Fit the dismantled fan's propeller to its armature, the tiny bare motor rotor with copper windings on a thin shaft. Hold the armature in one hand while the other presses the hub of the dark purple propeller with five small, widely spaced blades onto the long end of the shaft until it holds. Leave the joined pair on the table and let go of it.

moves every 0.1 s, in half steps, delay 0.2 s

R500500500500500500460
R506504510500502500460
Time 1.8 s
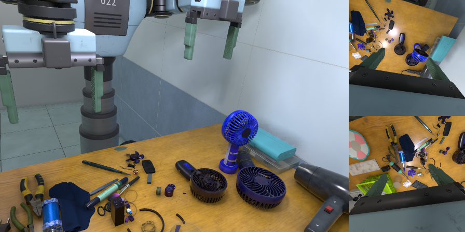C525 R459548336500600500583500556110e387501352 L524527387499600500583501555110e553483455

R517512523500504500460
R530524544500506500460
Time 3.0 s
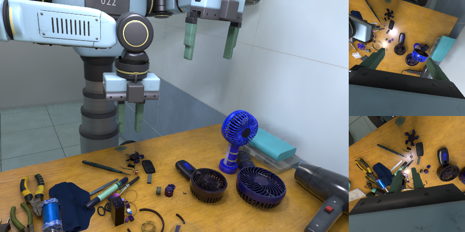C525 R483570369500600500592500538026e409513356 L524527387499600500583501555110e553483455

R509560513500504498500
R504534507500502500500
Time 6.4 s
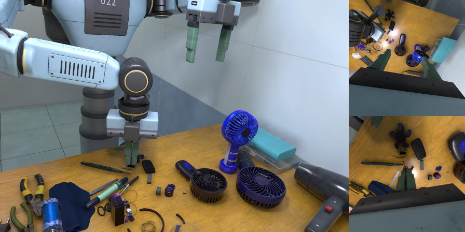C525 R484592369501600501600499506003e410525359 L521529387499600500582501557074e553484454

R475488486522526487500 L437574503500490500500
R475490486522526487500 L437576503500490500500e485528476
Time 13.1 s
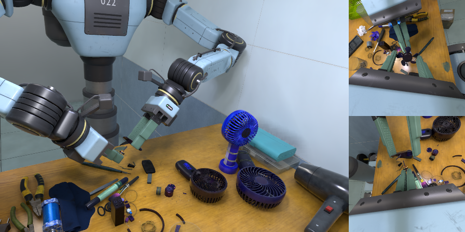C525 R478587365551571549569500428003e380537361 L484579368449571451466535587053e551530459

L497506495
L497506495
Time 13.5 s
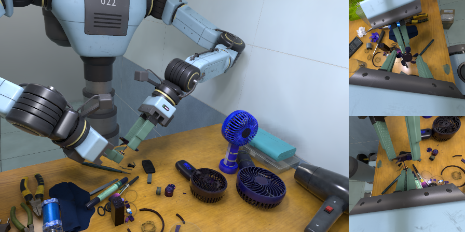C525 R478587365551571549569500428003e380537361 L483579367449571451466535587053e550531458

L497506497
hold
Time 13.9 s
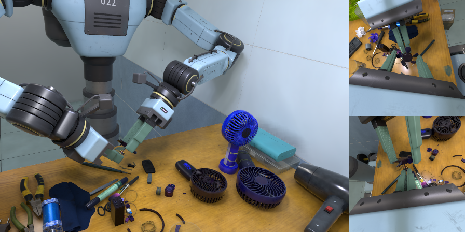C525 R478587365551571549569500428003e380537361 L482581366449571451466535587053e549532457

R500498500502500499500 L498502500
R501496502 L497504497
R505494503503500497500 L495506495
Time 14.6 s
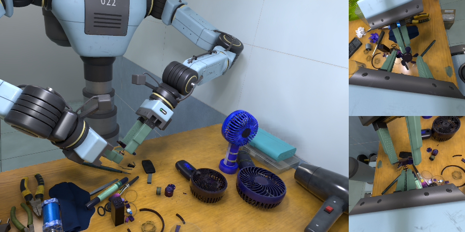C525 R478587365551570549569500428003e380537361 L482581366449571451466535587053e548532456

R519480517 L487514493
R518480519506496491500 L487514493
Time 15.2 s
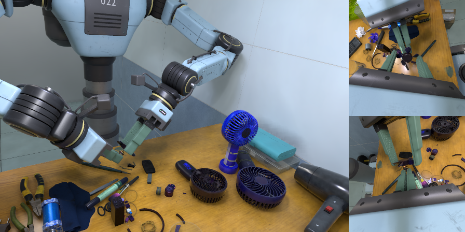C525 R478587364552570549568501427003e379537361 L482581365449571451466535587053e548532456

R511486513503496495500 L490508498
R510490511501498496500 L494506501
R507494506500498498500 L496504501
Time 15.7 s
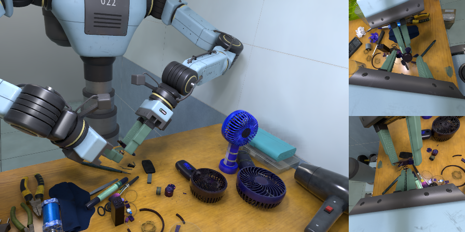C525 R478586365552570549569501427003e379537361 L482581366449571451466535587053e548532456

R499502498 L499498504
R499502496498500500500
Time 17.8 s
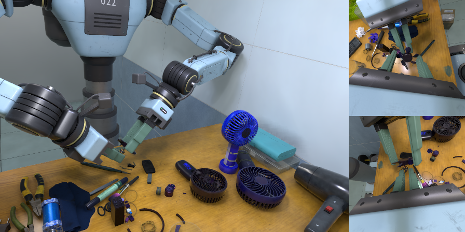C525 R478586365551570550569500428012e379537361 L482581366449571451466535587053e548532457

R459476459481500520500 L502504500501498502500
R453476458477500525500 L505508503505496503500
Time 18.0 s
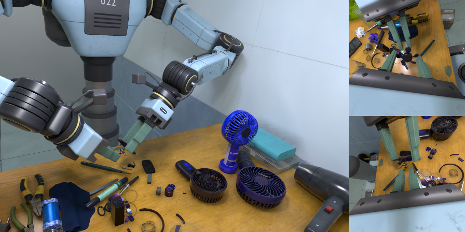C525 R475583362550572548569500428020e378534360 L482581366449571451466535587053e548532457

R453476456475500527500 L508514508511492507500
R457478459475500525500 L511520513518488513500
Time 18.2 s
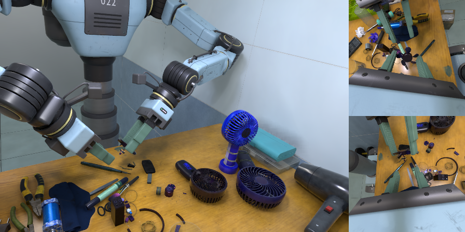C525 R472581359546577544569500428040e376530359 L482581366449571451466535587053e548532457

R461480464480500522500 L513526515521486515500
R472486473486500517500 L515528516523484516500
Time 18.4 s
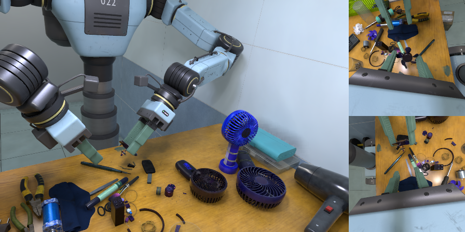C525 R465578353536586535569500428040e375526357 L483582367448571453462531587053e549533457

R484492482489500510500 L513534514523484516500
R493496494 L512540511521486515500
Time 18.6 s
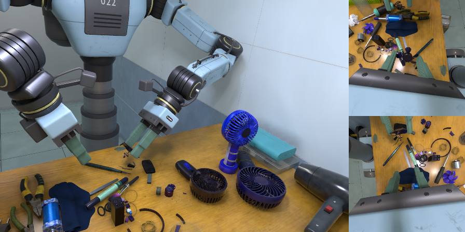C525 R461576349529592528569500428040e374522356 L484585369446572455456521587053e549534459

L508540510516490512500
L505530505509494506500
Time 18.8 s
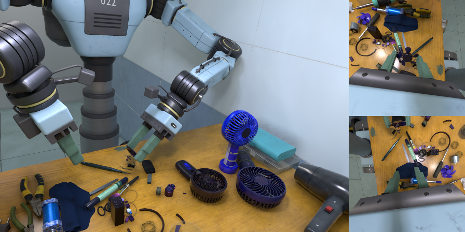C525 R459575346525594524569500428040e374521356 L486589371445572458449511586053e548536460

L503522503503496503500
L500518500
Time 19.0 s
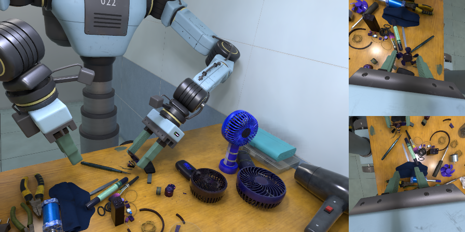C525 R459574346525594523569500428040e374520356 L487593372443572461446502584053e547539461

L500518500
L500516500
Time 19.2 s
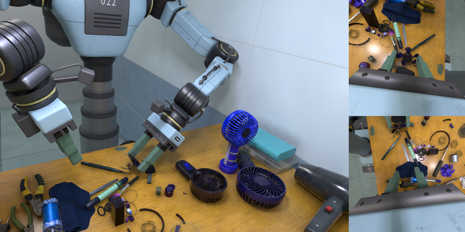C525 R459574346525594523569500428040e374520356 L487596372442572461444500583053e547540461

L500512500
hold
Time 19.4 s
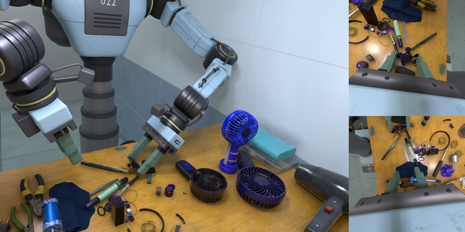C525 R459574346525594523569500428040e374520356 L487598372442572461444500583053e546541461

hold
L500504500502500500520
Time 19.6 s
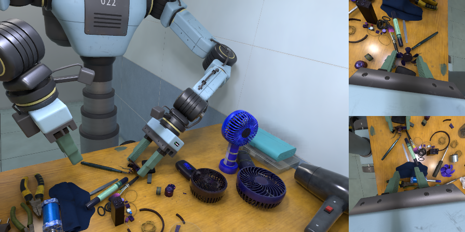C525 R459574346525594523569500428040e374520356 L487599372442572461444500583053e546541461

hold
L500502500
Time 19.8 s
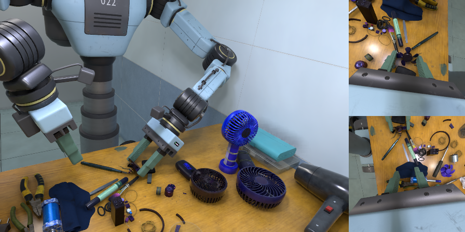C525 R459574346525594523569500428040e374520356 L487599372442572461444501583053e546542461

hold
L501498502
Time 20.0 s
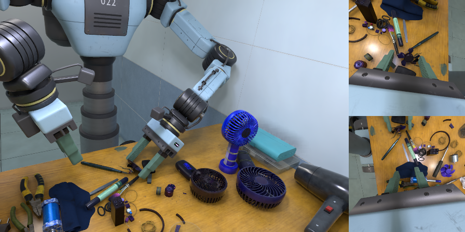C525 R459575346525594523569500428040e374520356 L487599372442572461444500583072e545542461

L509488506
L518476511
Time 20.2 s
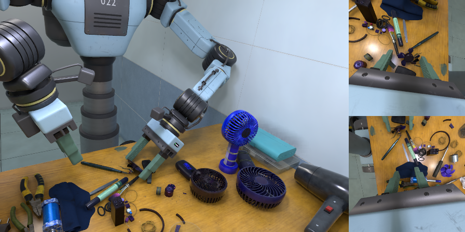C525 R459574346525594523569500428040e374520356 L487599372442572461444500583073e545542461

L519466513500502498500e524472510
L518460513501506494500
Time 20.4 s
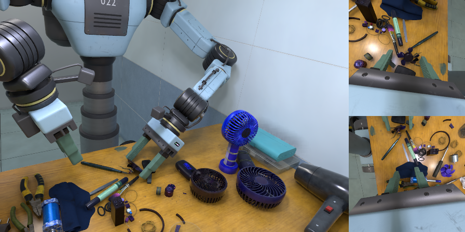C525 R459575346525594524569500428040e374520356 L488598373442572461444500583073e546541462

L514450512507512487500
L512440511511518480500
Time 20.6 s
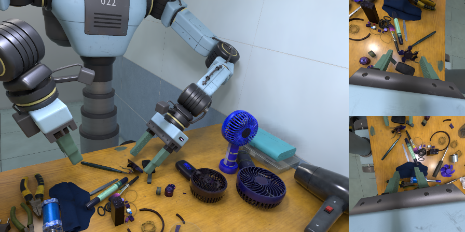C525 R459574346525594523569500428040e374520356 L489596374442572461444500583073e549538463

L510434509512520476500
L508436508512520478500
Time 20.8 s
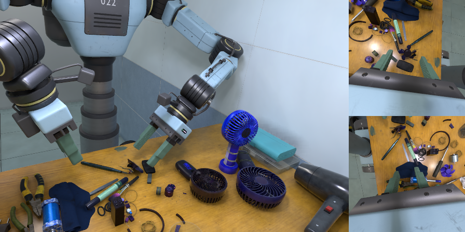C525 R459574346525594523569500428040e374520356 L492590375444575466448501585073e551534462

L509448506510516484500
L505464503507512487500
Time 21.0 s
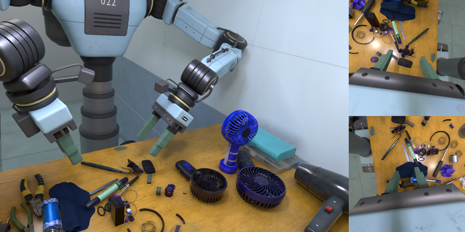C525 R459574346525594523569500428040e374520356 L493582376449582473455501589073e552528459

L501482502
hold
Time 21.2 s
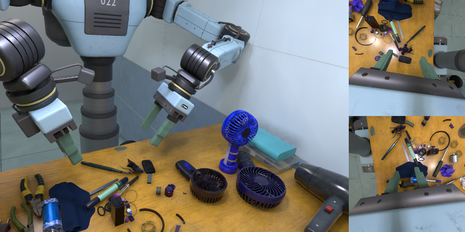C525 R459574346525594523569500428040e374520356 L494576377453586479460500592073e552523456

hold
hold
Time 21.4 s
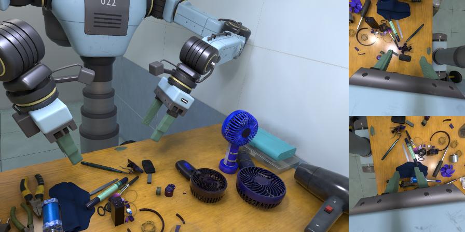C525 R459574346525594523569500428040e374520356 L494574377455587482463500593073e552521455

hold
hold
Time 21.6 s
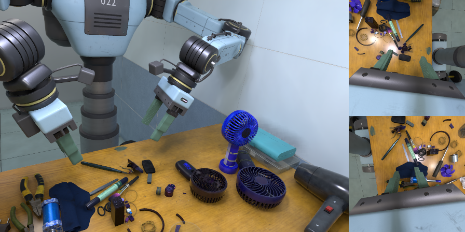C525 R459574346525594523569500428040e374520356 L494574378455587482463500593073e552521455

hold
hold
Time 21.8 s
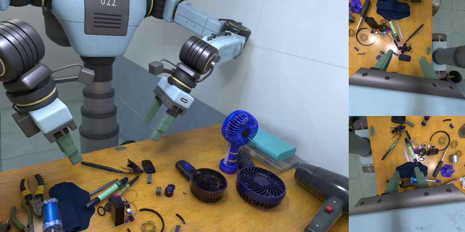C525 R459574346525594523569500428040e374520356 L494574378455587482463500593073e552521455

hold
hold
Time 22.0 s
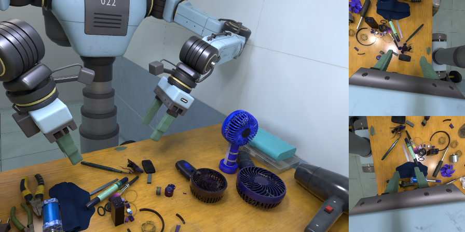C525 R459574346525594523569500428040e374520356 L494574378455587482463500593073e552521455

hold
hold
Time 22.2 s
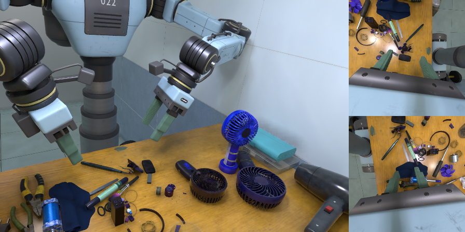C525 R459574346525594523569500428040e374520356 L494574378455587482463500593073e552521455

done
